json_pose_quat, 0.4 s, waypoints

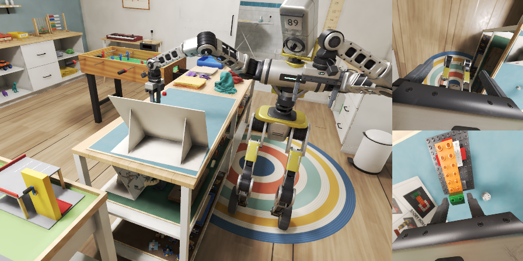R 251 -653 144, 0 0 -100, -100 10 0, 44. L 398 67 347, 0 0 -100, 0 -100 0, 110. Base. Camera 1310 -65 667, -82 -27 -50, -34 94 5
{"right": {"position": [0.251, -0.653, 0.144], "rotation": [0.001, 0.673, -0.740, -0.001], "gripper": 0.044}, "left": {"position": [0.398, 0.067, 0.347], "rotation": [0.000, 1.000, 0.000, 0.000], "gripper": 0.110}, "base": [0.000, 0.000, 0.000]}

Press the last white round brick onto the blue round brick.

{"right": {"position": [0.233, -0.637, 0.178], "rotation": [0.001, 0.672, -0.740, 0.000]}}
